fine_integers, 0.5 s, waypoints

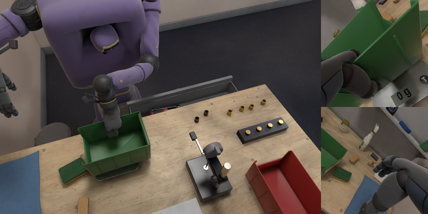R 481 -306 323, 0 -1 -100, 100 0 0, 83, tips 17 -11 104, 26 92 107, 7 92 107. L 531 -49 81, -11 1 -99, -99 -1 11, 0, tips 16 -31 105, 26 -44 105, 7 -44 105. Camera 1024 0 848, -57 18 -80, 31 95 -1
48078,-30596,32303,22190,22197,-138,8260,1668,-1084,10422,2632,9177,10656,718,9177,10656,53064,-4941,8055,21765,-21620,-1282,0,1617,-3123,10470,2632,-4420,10512,718,-4422,10513

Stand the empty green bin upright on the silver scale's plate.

48065,-30613,32312,22186,22196,-144,8260,1666,-1081,10422,2632,9174,10657,718,9174,10657,53169,-4960,6654,21816,-21616,-1181,0,1717,-5527,9365,2632,-2926,9614,718,-3614,10060
